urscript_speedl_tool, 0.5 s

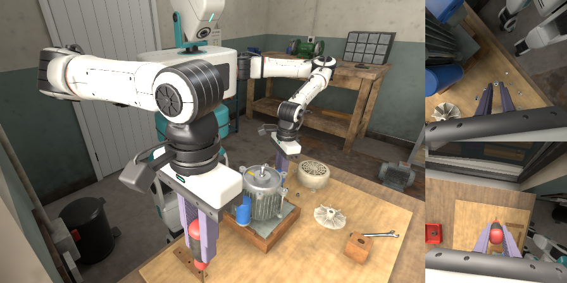R -28 337 255, 0 100 0, -71 0 71, 28. L 234 546 697, -1 100 0, -19 0 98, 18. Base. Camera 597, -1 49 87, 100 2 0

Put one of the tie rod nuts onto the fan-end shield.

speedl(in_tool([0.000, 0.000, 0.000, 0.00, 0.00, 0.00]), a=5) # right
rq_move(254) # right
speedl(in_tool([0.002, 0.000, 0.039, 0.00, 0.00, 0.00]), a=5) # left
rq_move(218) # left
set_base([0.000, 0.000, 0.000])
